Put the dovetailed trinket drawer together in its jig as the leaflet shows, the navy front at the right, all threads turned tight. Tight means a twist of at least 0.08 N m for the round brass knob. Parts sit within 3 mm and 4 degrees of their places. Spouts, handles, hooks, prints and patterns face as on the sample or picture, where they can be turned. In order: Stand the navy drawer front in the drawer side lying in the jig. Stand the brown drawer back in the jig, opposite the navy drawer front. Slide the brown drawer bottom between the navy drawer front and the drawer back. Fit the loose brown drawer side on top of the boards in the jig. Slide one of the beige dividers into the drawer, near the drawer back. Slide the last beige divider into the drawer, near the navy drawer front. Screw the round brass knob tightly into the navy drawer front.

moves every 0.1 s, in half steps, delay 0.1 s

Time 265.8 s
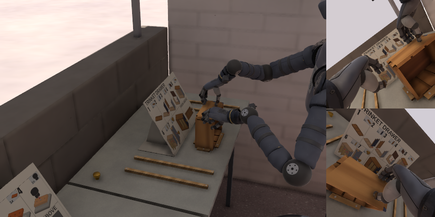C526 R549686647499600499407500537043t515518624i520575625m504577625r488577622l472579609e627665691 L543689598460584536569554451026t515474624i524432625m506433626r490460566l479460559e604681495

R497540488i501502500m500499500
R495540484
R494540481t502500501i502502501
R494540478i502502501
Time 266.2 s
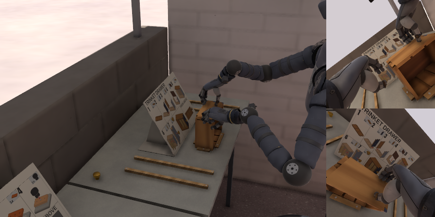C526 R549686646499600499407500537043t511517624i520575625m504575625r488577622l472579609e626665690 L543689598460584535569553451026t515474624i524432625m506433626r490460566l479460559e604681495

R494538481t507500501i503502501
R498524489t510500501
R501506496t511501501i503502501
R501492498t509501501
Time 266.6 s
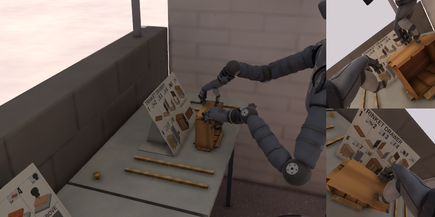C526 R548686644500600499407500537044t512517624i521577625m504576625r488577622l472579609e625665688 L542689598460584535569553451026t515474624i524432625m506433626r490460566l479460559e604681495

R499482492t501501500i501501501
R485484456t497500500i499500500
R471494421i498498500e453486442
R463500402t497500500e448482429
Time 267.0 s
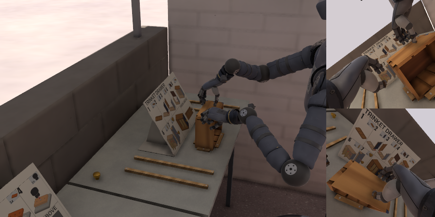C526 R547683640502600499407502537044t518518625i523578626m504576625r488577622l472579609e622664685 L542689598460585535569553451026t515474624i524432625m506433626r490460566l479460559e604681495

R462504407
R478510443
R495516484
R502518504
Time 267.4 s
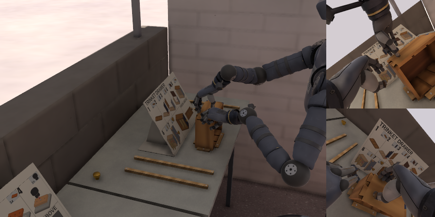C526 R539685621502600500407502537043t515518625i521576626m504576625r488577622l472579609e613661671 L541689598460585536569553451026t515474624i524432625m506433626r490460566l479460559e604681495

R504524505
R502538504
R502550504i499500500
R504554505
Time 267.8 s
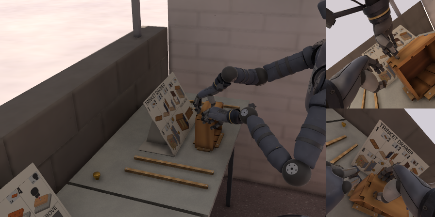C526 R539685621499600499407500536044t515517625i521576625m504576625r488577622l472579609e613662671 L542689598460584536569553451026t515474624i524432625m506433626r490460566l479460559e604681495

hold
R499552504502500491500t501501500m500501501
R497552500
R498552496
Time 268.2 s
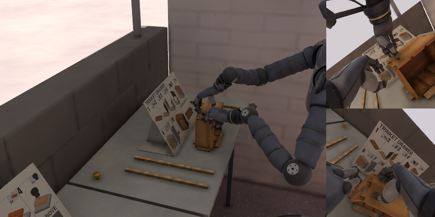C526 R539685621498600498407498536044t514516624i521575625m504575624r488577622l472579609e614663671 L543689598460584536569554451026t515474624i524432625m506433626r490460566l479460559e604681495

R499552494
R498552493i500502502m500503502
R496548492t503503500i500503502
R498530496t504503500i501503502m501503502
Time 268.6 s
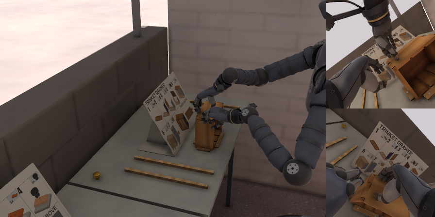C526 R539685621497600499407497537044t513516624i520575624m504575624r488577622l472579609e613663670 L543689599460584535569554451026t515474624i524432625m506433626r490460566l479460559e604681495

R500512500t504503500m501503502
R500498500t501500500i502503501m501503501
R500486500t499499500i502503501
R502486501m500501500
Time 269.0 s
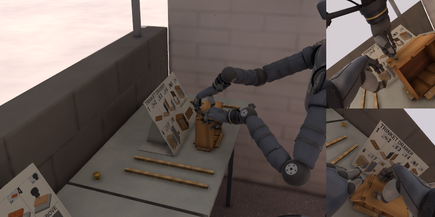C526 R539684620501600499407501536044t516519624i521577626m504578626r488577622l472579609e612662669 L541689598460585535569553451026t515474624i524432625m506433626r490460566l479460559e604681495

Ri500499499m500499499
Rm500498499
hold
Ri500499500
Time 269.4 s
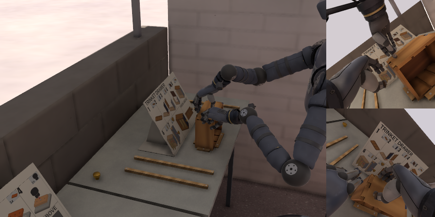C526 R539683620502600499407502536044t515518624i521577626m505577625r488577622l472579609e612661669 L542689598460585535569553451026t515474624i524432625m506433626r490460566l479460559e604681495

hold
hold
hold
hold
